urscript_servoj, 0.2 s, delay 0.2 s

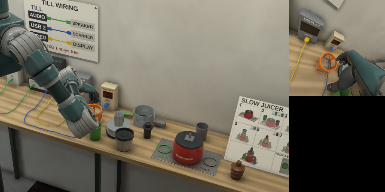R joints 19 36 -61 123 0 -81 64, 404 -38 904, 1 0 -100, 100 6 2, 79, tips 15 0 124, 21 94 126, 3 94 126, -13 95 122, -28 96 107. Torso joints 835. Base. Camera -589 -1408 1989, 61 60 -52, 72 -69 6
servoj([0.3388, 0.6249, -1.0703, 2.1425, 0.0041, -1.4123, 1.1215])
rq_move(44)
set_thumb([0.015, 0.000, 0.124])
set_index([0.021, 0.094, 0.126])
set_middle([0.003, 0.094, 0.126])
set_ring([-0.013, 0.095, 0.122])
set_little([-0.028, 0.096, 0.107])
set_torso([0.835])
set_base([0.000, 0.000, 0.0000])

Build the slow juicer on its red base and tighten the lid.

servoj([0.3396, 0.6231, -1.0708, 2.1416, 0.0035, -1.4135, 1.1213])
set_middle([0.004, 0.094, 0.126])
set_base([-0.010, -0.091, 0.1780])
